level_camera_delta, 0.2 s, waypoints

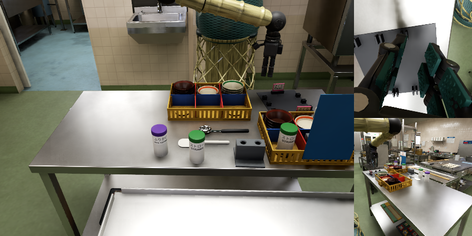R 409 550 1189, 0 100 0, 36 0 93, 28. Base. Camera 697, -2 56 83, 100 4 0

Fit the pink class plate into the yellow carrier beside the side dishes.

R528501513501482500500 B500500500
